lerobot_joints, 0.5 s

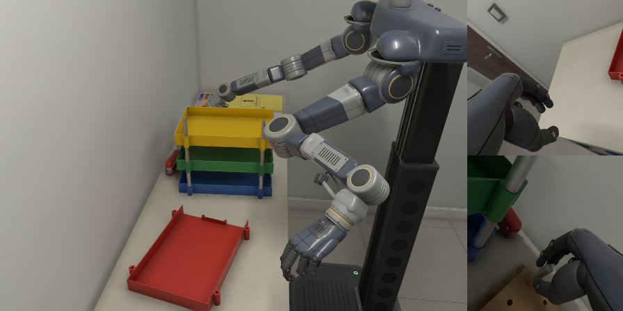R joints 29 58 -78 22 115 -27 -63, 708 -285 62, 19 8 -98, 91 36 21, 15, tips 15 31 124, 23 62 125, 6 61 125, -10 40 66, -21 39 59. L joints 19 61 92 102 -14 -89 -84, 304 598 222, 14 10 -99, -81 -57 -17, 28, tips 15 -25 125, 24 -68 126, 7 -69 125, -10 -41 66, -22 -39 60. Torso joints 753. Base. Camera 383 1202 868, 9 -85 -52, -99 -10 0
{"right_j1.pos": 29.0, "right_j2.pos": 58.3, "right_j3.pos": -78.1, "right_j4.pos": 21.9, "right_j5.pos": 114.9, "right_j6.pos": -27.4, "right_j7.pos": -63.4, "right_grip.pos": 16, "right_thumb_x.pos": 14.9, "right_thumb_y.pos": 31.2, "right_thumb_z.pos": 123.9, "right_index_x.pos": 23.3, "right_index_y.pos": 61.6, "right_index_z.pos": 125.1, "right_middle_x.pos": 6.1, "right_middle_y.pos": 61.2, "right_middle_z.pos": 125.1, "right_ring_x.pos": -9.8, "right_ring_y.pos": 40.4, "right_ring_z.pos": 65.9, "right_little_x.pos": -21.0, "right_little_y.pos": 38.9, "right_little_z.pos": 59.4, "left_j1.pos": 18.6, "left_j2.pos": 61.0, "left_j3.pos": 92.4, "left_j4.pos": 101.5, "left_j5.pos": -14.3, "left_j6.pos": -88.6, "left_j7.pos": -83.9, "left_grip.pos": 29, "left_thumb_x.pos": 15.1, "left_thumb_y.pos": -25.5, "left_thumb_z.pos": 124.6, "left_index_x.pos": 24.1, "left_index_y.pos": -68.3, "left_index_z.pos": 125.7, "left_middle_x.pos": 6.8, "left_middle_y.pos": -68.5, "left_middle_z.pos": 125.4, "left_ring_x.pos": -10.2, "left_ring_y.pos": -40.7, "left_ring_z.pos": 65.8, "left_little_x.pos": -21.7, "left_little_y.pos": -38.7, "left_little_z.pos": 59.7, "t1.pos": 752.9, "forward.pos": 0.0, "left.pos": 0.0, "turn_left.pos": 0.0}

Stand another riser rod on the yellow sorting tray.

{"right_j1.pos": 26.7, "right_j2.pos": 57.5, "right_j3.pos": -74.9, "right_j4.pos": 18.0, "right_j5.pos": 116.8, "right_j6.pos": -27.8, "right_j7.pos": -68.2, "right_grip.pos": 7, "right_thumb_x.pos": 15.0, "right_thumb_y.pos": 31.3, "right_thumb_z.pos": 124.0, "right_index_x.pos": 23.4, "right_index_y.pos": 53.2, "right_index_z.pos": 125.3, "right_middle_x.pos": 6.4, "right_middle_y.pos": 56.4, "right_middle_z.pos": 125.3, "right_ring_x.pos": -9.8, "right_ring_y.pos": 40.4, "right_ring_z.pos": 65.7, "right_little_x.pos": -20.7, "right_little_y.pos": 39.0, "right_little_z.pos": 59.4, "left_j1.pos": 18.6, "left_j2.pos": 61.0, "left_j3.pos": 92.4, "left_j4.pos": 101.5, "left_j5.pos": -14.3, "left_j6.pos": -88.5, "left_j7.pos": -83.9, "left_grip.pos": 29, "left_thumb_x.pos": 15.2, "left_thumb_y.pos": -25.9, "left_thumb_z.pos": 124.5, "left_index_x.pos": 24.1, "left_index_y.pos": -67.7, "left_index_z.pos": 125.7, "left_middle_x.pos": 6.8, "left_middle_y.pos": -68.6, "left_middle_z.pos": 125.4, "left_ring_x.pos": -10.2, "left_ring_y.pos": -40.8, "left_ring_z.pos": 65.8, "left_little_x.pos": -21.4, "left_little_y.pos": -38.6, "left_little_z.pos": 59.7, "t1.pos": 752.9, "forward.pos": -0.2, "left.pos": 0.0, "turn_left.pos": 0.0}
